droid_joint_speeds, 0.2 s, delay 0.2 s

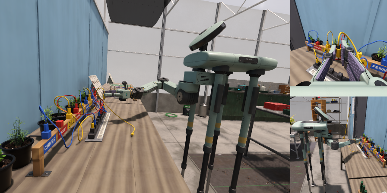R joints 82 100 -95 135 -22 -24 -63, 764 42 1022, 85 52 -1, 52 -85 0, 12. Torso joints 613. Base. Camera 654 966 1174, -14 -98 -16, -99 13 8

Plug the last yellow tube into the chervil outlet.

[-0.50, -0.37, -0.42, -0.18, -0.17, -0.62, -0.20, 1.00, 0.001, 0.000, 0.000, 0.00]
